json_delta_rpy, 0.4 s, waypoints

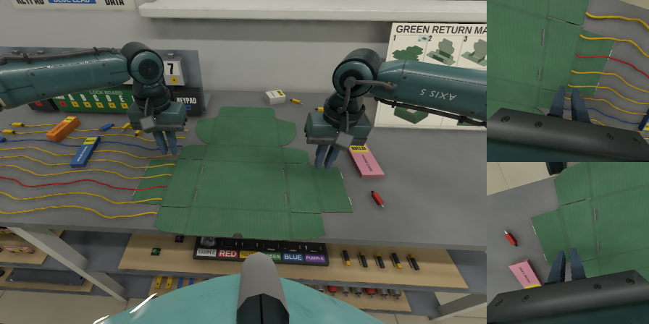R 476 -156 81, 1 0 -100, -1 100 0, 11. L 508 213 73, -1 0 -100, 0 100 0, 14. Base. Head 3 46. Camera 110 5 446, 70 4 -71, 6 -100 0

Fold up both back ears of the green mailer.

{"right": {"position": {"x": 74.3, "y": -12.6, "z": -32.6}, "rotation": {"roll": 0.0, "pitch": -0.3, "yaw": 0.0}, "grip": 0.00}, "left": {"position": {"x": 47.3, "y": 15.5, "z": -35.3}, "rotation": {"roll": 0.1, "pitch": -0.3, "yaw": 0.0}, "grip": 0.00}, "base": {"forward": 0.0, "left": 0.2, "turn_left": 0.0}}
